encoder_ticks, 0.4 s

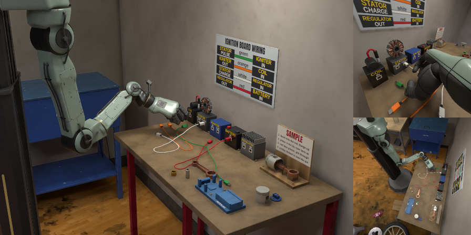R joints -42 4 112 -44 -77 92, 580 265 56, 51 34 -79, 69 -70 15, 15, tips 22 32 129, 23 80 130, 8 52 89, -13 48 80. Torso joints 564. Base. Camera 217 -1505 734, 18 92 -35, 98 -19 0
1565,2092,3324,1552,1167,3099,15,22,32,129,23,80,130,8,52,89,-13,48,80,564,0,0,2048

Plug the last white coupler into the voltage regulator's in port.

1634,1979,3411,1637,1389,2936,15,22,32,129,23,80,130,8,52,89,-13,48,80,564,0,0,2048
